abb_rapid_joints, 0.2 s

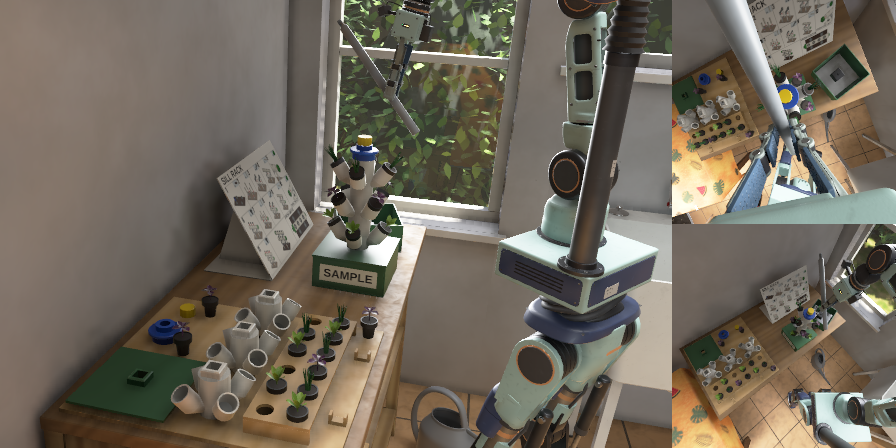R joints 8 5 28 85 4 80 -11, 461 167 509, 13 16 -98, 50 -86 -8, 20. Torso joints 438. Base. Camera -713 1295 790, 72 -60 -36, -62 -78 5
MoveAbsJ [8.2,5.2,27.7,85.3,4.0,80.0,-10.9], vmax, fine, tool0;
g_MoveTo 19.9;
Set_torso [438.4];
Set_base [0.0,0.0,0.0];

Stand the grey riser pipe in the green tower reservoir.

MoveAbsJ [13.5,4.5,24.3,88.9,8.5,72.5,-25.5], vmax, fine, tool0;
g_MoveTo 0.0;
